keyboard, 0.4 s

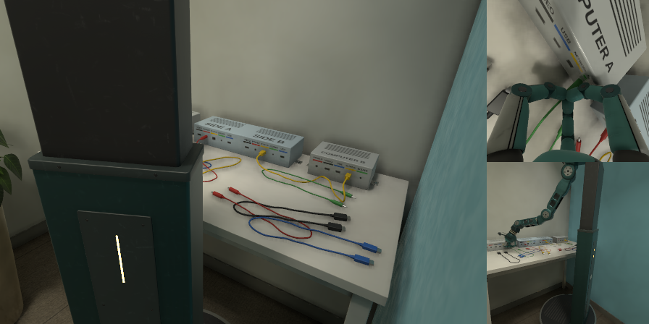R -263 420 1147, 27 84 47, 96 -25 -10, 1, tips 0 -10 136, 5 3 133, -9 5 136. Base. Camera 454, 2 43 90, 100 -5 0

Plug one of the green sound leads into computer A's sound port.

> a6 f1 s10 z3 B 0 0 -0.1
